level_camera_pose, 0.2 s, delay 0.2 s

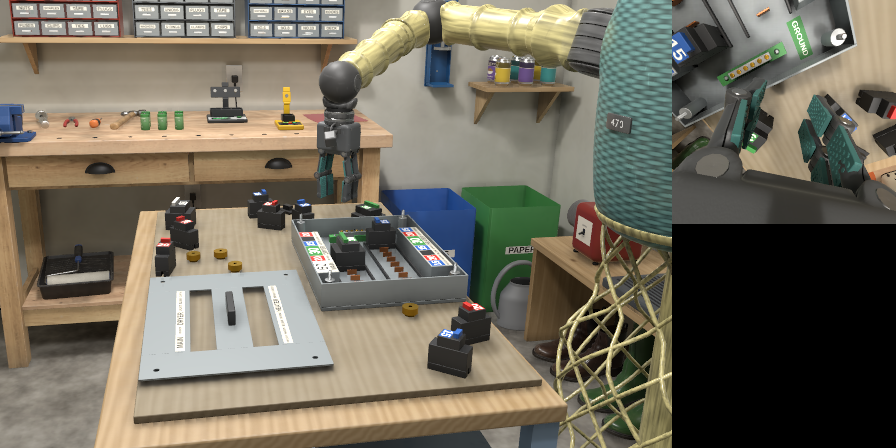R 11 409 1506, -1 100 -1, -86 0 51, 48. Base. Camera 528, 1 31 95, 100 -2 0
R503602626499600499414500551048 B500500500

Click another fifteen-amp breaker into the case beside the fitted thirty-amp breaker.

R488603642499600500443499582048
